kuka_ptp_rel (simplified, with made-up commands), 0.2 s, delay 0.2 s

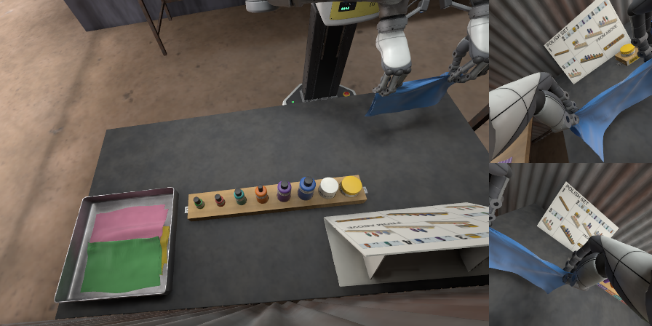R joints 99 55 -73 94 -106 79 -117, 662 -103 219, 2 0 -100, 100 -1 2, 0, tips 17 42 134, 25 57 135, 6 59 136, -11 51 132. L joints 78 45 -51 115 57 -101 75, 662 89 220, 1 0 -100, -100 0 -1, 0, tips 16 -34 134, 24 -49 134, 8 -52 136, -11 -51 132. Torso joints 631. Base. Camera 1161 -485 759, -50 -7 -86, 8 99 -12

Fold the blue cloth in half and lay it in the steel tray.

R: PTP_REL {A1 0.03, A2 0.00, A3 0.01, A4 0.05, A5 0.01, A6 0.04, A7 0.05}
